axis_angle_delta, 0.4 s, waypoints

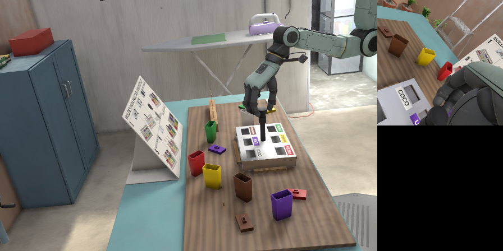R 397 329 183, 0 -1 -100, 64 77 -1, 40, tips 19 26 148, 31 86 150, 8 85 150, -13 48 79. Base. Camera 102 1487 724, 41 -80 -44, -91 -40 -12

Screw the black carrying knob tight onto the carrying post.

position: 0.1 0.0 0.0; rotation: 0.00 0.01 1.00 29.3; gripper: 4.0; thumb: 0.0 0.0 0.0; index: 0.0 0.0 0.0; middle: 0.0 -0.1 0.0; ring: 0.0 0.0 0.0
base: 0.0 0.0 0.0
